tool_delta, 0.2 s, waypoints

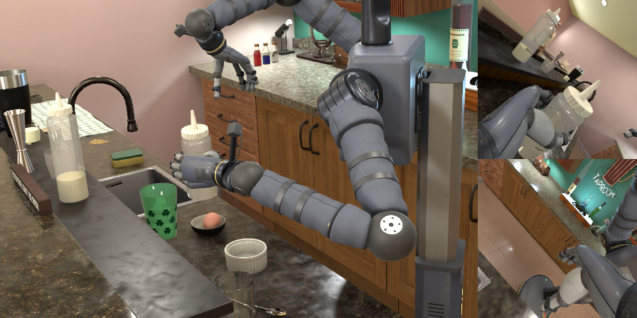R -50 418 1744, 0 100 0, 71 0 71, 93, tips 15 -7 124, 21 101 125, 4 101 125, -12 102 122, -28 101 104. L -135 498 1463, -8 9 99, 100 0 8, 54, tips 15 -9 124, 20 -77 125, 4 -79 126, -13 -84 122, -27 -90 109. Camera 1748, -2 33 94, 100 7 0

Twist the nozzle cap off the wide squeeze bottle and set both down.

R500498504500500505501t500500500m500500500r500500500l500501500 L490516550490499501486t503473496i500515497m501510498r500503500l500499500
